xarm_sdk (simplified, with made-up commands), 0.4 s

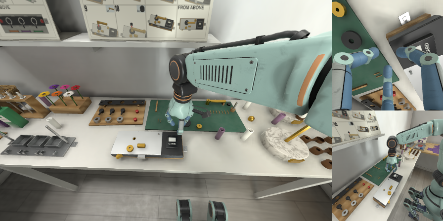R 393 174 86, -1 0 -100, -54 84 1, 35, tips 0 -26 146, 22 13 147, -22 13 146. Base. Head 3 45. Camera 104 214 468, 70 3 -71, 5 -100 0
arm.set_servo_cartesian([392.7, 174.0, 86.5, 179.5, -0.4, -147.0])
arm.set_gripper_position(211)
arm.move_thumb(0.0, -25.5, 146.1)
arm.move_index(22.3, 13.1, 146.7)
arm.move_middle(-21.9, 13.1, 146.3)
base.move(0.0, 0.0, 0.0)
head.move(2.6, 45.3)

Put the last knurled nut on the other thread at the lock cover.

arm.set_servo_cartesian([427.1, 99.7, 63.2, 180.1, -0.4, -160.1])
arm.set_gripper_position(210)
arm.move_thumb(0.0, -26.2, 146.1)
arm.move_index(23.0, 12.9, 146.7)
arm.move_middle(-22.2, 13.3, 146.3)
base.move(-0.1, 0.0, 0.0)
